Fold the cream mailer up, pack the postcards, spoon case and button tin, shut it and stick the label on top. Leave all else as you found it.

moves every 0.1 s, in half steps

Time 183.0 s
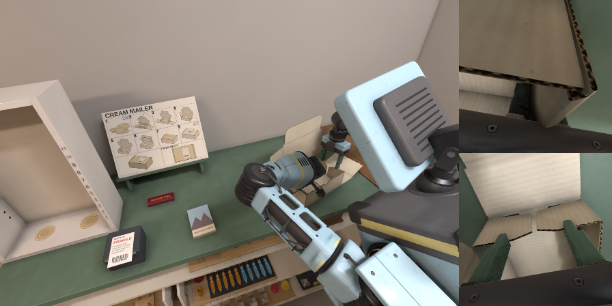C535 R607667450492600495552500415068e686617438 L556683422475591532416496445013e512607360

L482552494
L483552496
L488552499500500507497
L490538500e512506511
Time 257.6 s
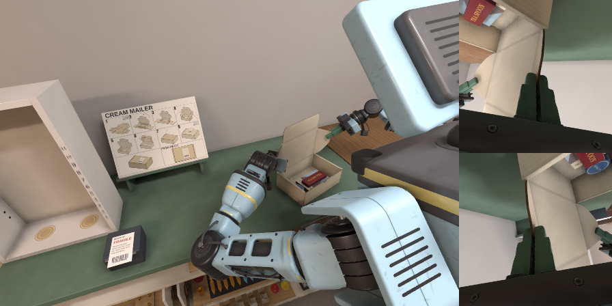C535 R606642469418557502498501400002e702621413 L542642429535557574410500543002e482633325

R497504480496538498500 L518498496499462502500
R497504480496538498500 L519498499500462500500
R495504479496536498500 L519498499500462500500e539530533
R494504481496536498500 L519498499500462500500e544528537
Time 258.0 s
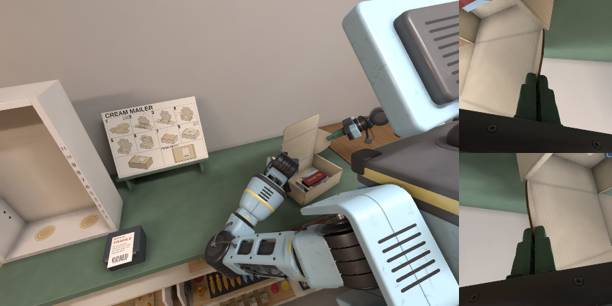C535 R606642465422556526469501405002e711620408 L545642427512557581401500514002e490641329

R493504480496536498500 L518496501500462500500e551528541
R491504479496538498500 L520498501500460500500e558526545
R490504481496536498500 L519498503500460500500
R489504483496536498500 L518498505502462501500
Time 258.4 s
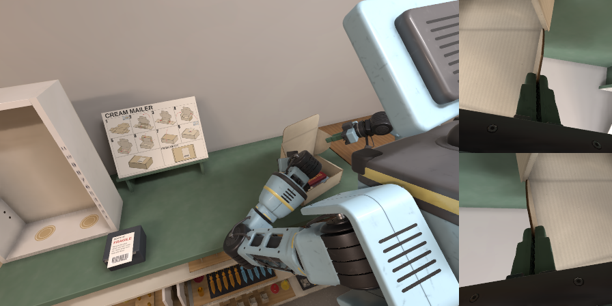C535 R604642462431557545445501416002e712622407 L549642427490558581401500487002e502646338

R486504483498536499500 L518498505502464501500
R485504485498538499500 L517496507500462500500
R484504487496538498500 L518496509500462500500
R484504487498538499500 L518498509500462500500
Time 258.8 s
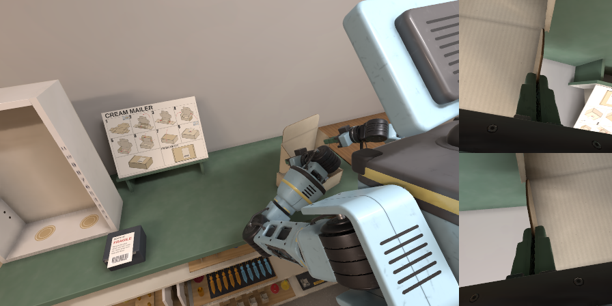C535 R602642460448557564423500436002e703629408 L552642429467558574409500459002e516649348

R483504489498536499500 L516498509502464501500e557494542
R485504490499534502500 L517498507504466502500e550490538
R495512484511522508500 L518504496514480508500
R508520477523506517500e527530467 L518512483525494516500e508524477
